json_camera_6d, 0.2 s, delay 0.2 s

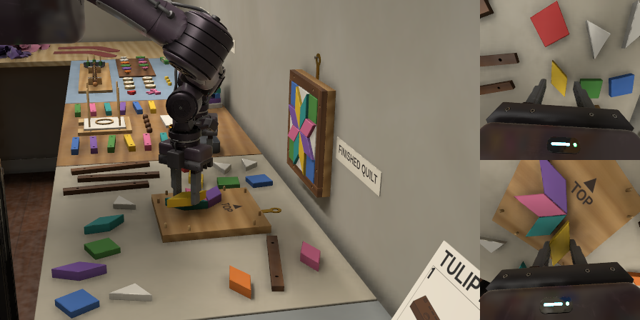R -117 80 1440, 0 95 32, 85 17 -50, 37. L -112 2 1687, 0 95 32, 100 0 1, 54. Base. Camera 600, 1 -95 -32
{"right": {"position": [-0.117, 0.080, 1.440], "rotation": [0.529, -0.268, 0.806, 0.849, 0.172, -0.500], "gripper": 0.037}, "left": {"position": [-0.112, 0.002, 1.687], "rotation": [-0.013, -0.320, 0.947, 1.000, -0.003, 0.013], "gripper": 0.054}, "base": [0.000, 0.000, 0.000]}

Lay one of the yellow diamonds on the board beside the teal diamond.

{"right": {"position": [-0.115, 0.094, 1.448], "rotation": [0.529, -0.268, 0.806, 0.849, 0.172, -0.500], "gripper": 0.031}, "left": {"position": [-0.113, 0.026, 1.694], "rotation": [-0.013, -0.320, 0.947, 1.000, -0.002, 0.013], "gripper": 0.054}, "base": [0.000, 0.000, 0.000]}
